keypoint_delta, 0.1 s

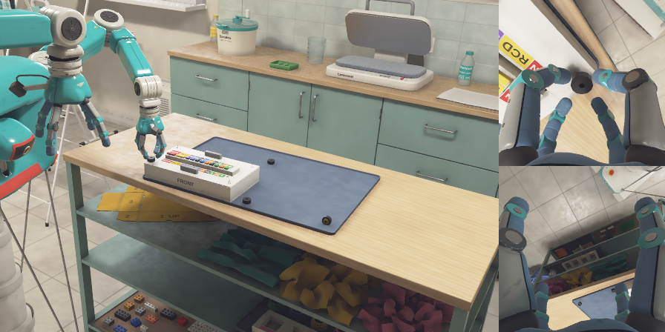R -334 389 992, 0 100 0, 26 0 97, 126, tips 0 -73 123, 72 0 123, 0 72 123, -72 0 123. L -288 666 1579, 0 100 0, -42 0 -91, 37, tips 0 25 123, 25 0 122, 0 -25 123, -25 0 123. Base. Camera 756, 1 40 91, 100 -4 0

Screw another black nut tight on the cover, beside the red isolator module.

R500500500 L499491500498500497502500505t500500500i500500500m500499500r500500500 B500500500
